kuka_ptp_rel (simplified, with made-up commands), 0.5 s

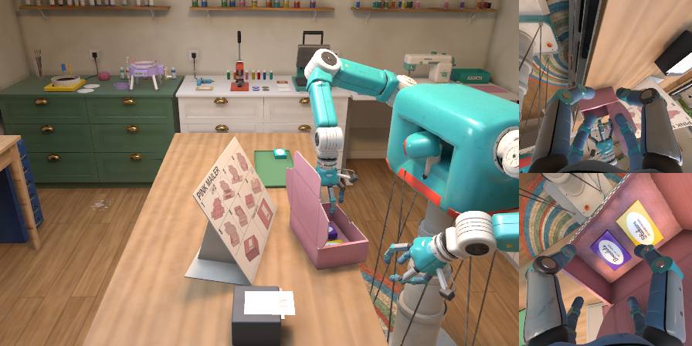R joints 109 30 -109 100 108 -57 80, 406 -55 116, 0 -1 -100, 100 1 0, 105, tips 0 -59 123, 59 0 123, 0 59 123, -59 0 123. L joints 20 97 -34 124 112 -38 -112, 384 331 148, 32 -56 -77, 73 66 -17, 44, tips 0 29 123, 29 0 123, 0 -29 123, -29 0 123. Torso joints 500. Base. Camera 907 1010 773, -24 -87 -43, -97 26 1

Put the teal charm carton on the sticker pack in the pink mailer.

R: PTP_REL {A1 1.13, A2 21.30, A3 -4.00, A4 14.90, A5 -3.82, A6 -0.20, A7 -12.99}
R: GRIP(105.2)
L: PTP_REL {A1 -0.14, A2 0.03, A3 0.00, A4 0.00, A5 0.06, A6 0.11, A7 -0.15}
L: GRIP(44.3)
